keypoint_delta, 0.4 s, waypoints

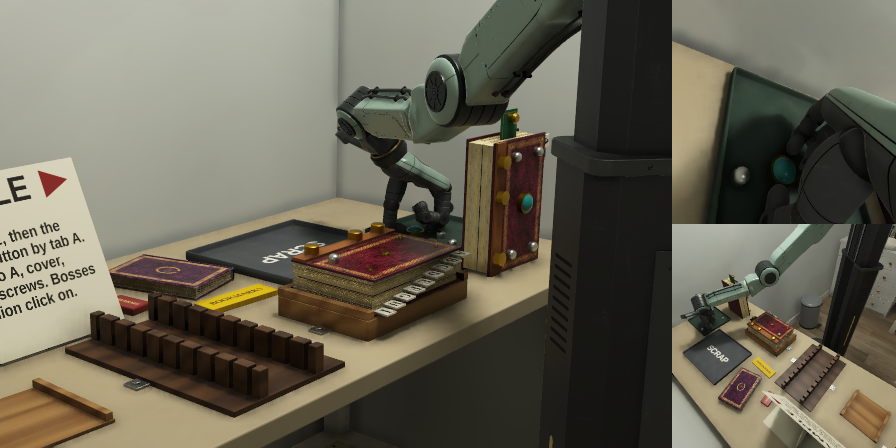R 151 530 1929, -1 100 0, 91 0 42, 24, tips 22 26 128, 22 86 131, 8 52 90, -13 48 80. Base. Camera 535, 0 26 97, 100 -1 0

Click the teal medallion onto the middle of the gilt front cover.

R500502499507500504494499498t500505500i500496500m500500499r500500500 B500500500
